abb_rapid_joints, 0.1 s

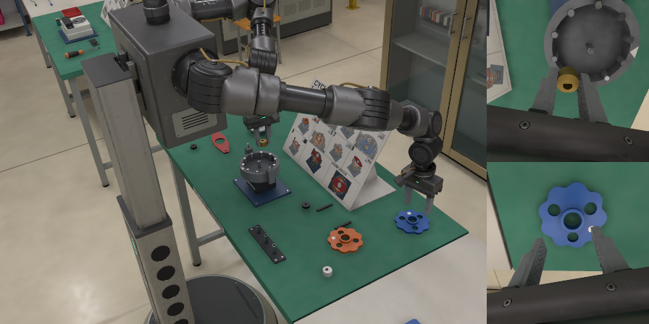R joints 75 28 -118 43 -55 15 99, 609 -413 73, 0 0 -100, -25 97 0, 56. L joints 91 -6 -121 118 -61 -14 -69, 328 25 170, 0 -1 -100, -99 16 0, 25. Torso joints 894. Base. Camera -288 -1240 1116, 32 74 -59, 89 -45 -9
T_ROB_R: MoveAbsJ [75.0,27.8,-118.2,43.1,-55.4,14.7,99.1], vmax, fine, tool0;
T_ROB_R: g_MoveTo 55.8;
T_ROB_L: MoveAbsJ [90.7,-6.0,-121.1,117.9,-61.4,-13.5,-68.9], vmax, fine, tool0;
T_ROB_L: g_MoveTo 24.6;
Set_torso [894.2];
Set_base [0.0,0.0,0.0];

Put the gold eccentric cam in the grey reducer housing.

T_ROB_R: MoveAbsJ [75.1,28.2,-118.0,43.5,-55.3,14.5,99.0], vmax, fine, tool0;
T_ROB_L: MoveAbsJ [90.7,-6.2,-121.0,117.8,-61.5,-13.4,-68.8], vmax, fine, tool0;
T_ROB_L: g_MoveTo 0.0;
Set_base [0.3,0.0,0.0];
